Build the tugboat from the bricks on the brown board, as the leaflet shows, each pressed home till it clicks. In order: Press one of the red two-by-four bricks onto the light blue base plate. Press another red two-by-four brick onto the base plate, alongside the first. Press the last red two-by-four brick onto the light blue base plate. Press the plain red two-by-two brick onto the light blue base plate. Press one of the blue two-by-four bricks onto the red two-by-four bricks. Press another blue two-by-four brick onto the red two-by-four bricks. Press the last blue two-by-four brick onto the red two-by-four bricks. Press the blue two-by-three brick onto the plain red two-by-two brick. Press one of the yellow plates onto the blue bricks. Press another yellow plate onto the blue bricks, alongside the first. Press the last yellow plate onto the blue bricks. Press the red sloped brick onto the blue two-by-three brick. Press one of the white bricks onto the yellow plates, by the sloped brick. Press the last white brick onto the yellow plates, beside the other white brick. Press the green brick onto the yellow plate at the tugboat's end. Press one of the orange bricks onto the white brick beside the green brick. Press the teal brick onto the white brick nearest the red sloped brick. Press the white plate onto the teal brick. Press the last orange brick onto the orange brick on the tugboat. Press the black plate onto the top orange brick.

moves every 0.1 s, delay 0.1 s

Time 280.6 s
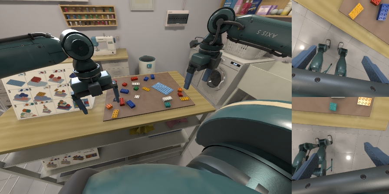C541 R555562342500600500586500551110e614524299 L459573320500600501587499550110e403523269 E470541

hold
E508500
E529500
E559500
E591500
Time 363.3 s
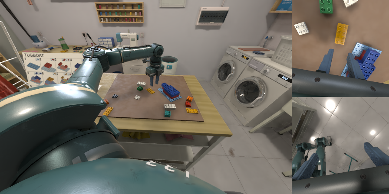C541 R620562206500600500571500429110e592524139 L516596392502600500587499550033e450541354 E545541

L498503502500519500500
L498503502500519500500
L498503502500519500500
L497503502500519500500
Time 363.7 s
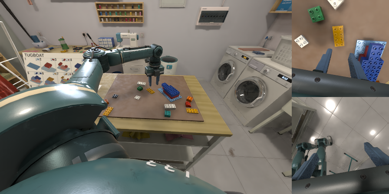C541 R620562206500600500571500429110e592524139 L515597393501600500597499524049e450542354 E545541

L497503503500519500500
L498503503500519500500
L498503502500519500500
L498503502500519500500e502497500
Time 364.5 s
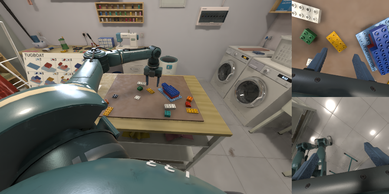C541 R620562206500600500571500429110e592524139 L513600396501600499594499466061e450542354 E545541

L498502502500519500500
L497502502500519500500
L497503502500519500500
L498503503500519500500
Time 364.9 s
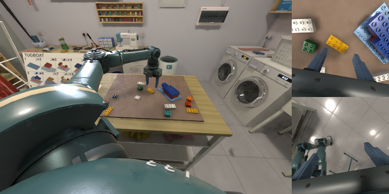C541 R620562206500600500571500429110e592524139 L512601396500600499581499441061e450543354 E545541

L498503503500519500500
L497504503501517500500
L496505503501514500500
L498503502500508500500
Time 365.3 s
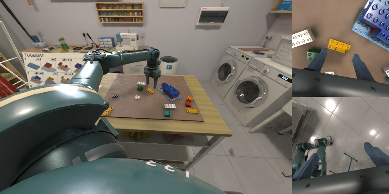C541 R620562206500600500571500429110e592524139 L511603398500600500563500422061e450544354 E545541

hold
hold
L500500500500500500500
hold
L500502500
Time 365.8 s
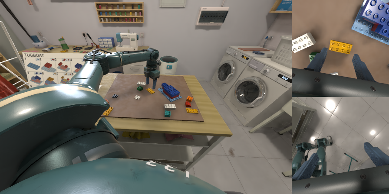C541 R620562206500600500571500429110e592524139 L511603398500600500559500419061e450544354 E545541

L500510500
L500519500
L500521500
L500517501e502503500
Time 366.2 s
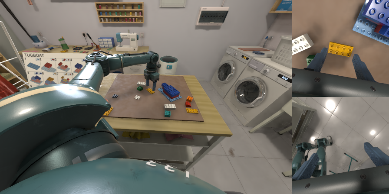C541 R620562206500600500571500429110e592524139 L511609398500600500559500419061e450547354 E545541

L500511500e501500500
L501506500
hold
hold
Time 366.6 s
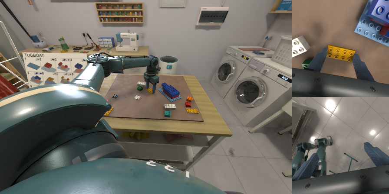C541 R620562206500600500571500429110e592524139 L511613398500600500559500419061e451547354 E545541

L500500500500500500460
L500500500500500500460
L500500500500500500460
L500500500500500500490
L500500500500500500490
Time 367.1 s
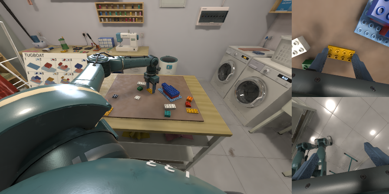C541 R620562206500600500571500429110e592524139 L511613398500600500559500419056e451547354 E545541

L500500500500500500490
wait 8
L501488500500501500500
L502476500
L507466499500503500500
L516463498500504500500
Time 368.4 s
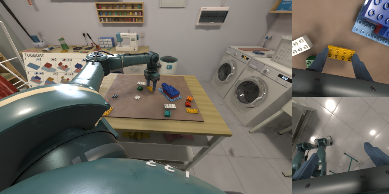C541 R620562206500600500571500429110e593524139 L512604398500600500557500418056e451544354 E545541

L530471496500504500500
L541483495500504500500
L547492494500504501500e543494501
L548496494500504500500e545496499
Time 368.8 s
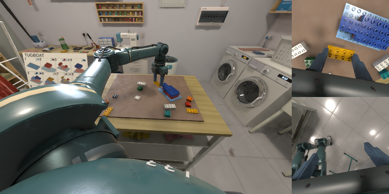C541 R620562206500600500571500429110e592524139 L528595396500600500552500414056e465541355 E545541

L548497494500504500500e546498495
L545498495500504500500e546499492
L534504496501504500500
L521510497
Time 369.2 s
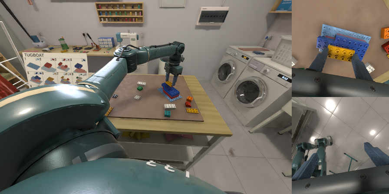C541 R620562207500600500571500429110e592524139 L546595393499600500546500411056e483540352 E545541

L509509499
hold
hold
hold
L498504500
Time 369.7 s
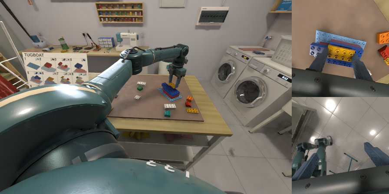C541 R620562206500600500571500429110e592524139 L549597393500600500546500411056e486542351 E545541

L497507500
L498507500
L500505500
L500505500
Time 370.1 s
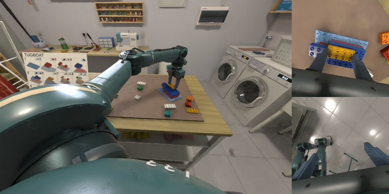C541 R620562206500600500571500429110e592524139 L548599393500600500546500411056e485543351 E545541

L500505500
hold
L500502500
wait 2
L500507500
L500512500
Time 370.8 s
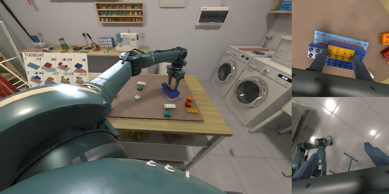C541 R620562207500600500571500429110e593524139 L548600393500600500546500411056e485543351 E545541

L500516500
L500519500
L500517500
L500516500
